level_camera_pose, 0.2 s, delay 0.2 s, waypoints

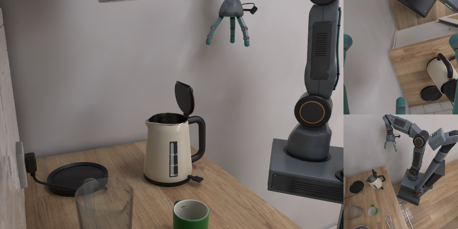R 221 90 1222, 0 100 0, -33 0 -94, 142, tips 0 -82 147, 71 41 147, -71 41 147. Camera 497, 1 30 95, 100 -2 0
R555522555500600500467500406142t500500500i500500500m500500500

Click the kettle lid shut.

R553524552500600500467500406124t500512500i490494500m510494500
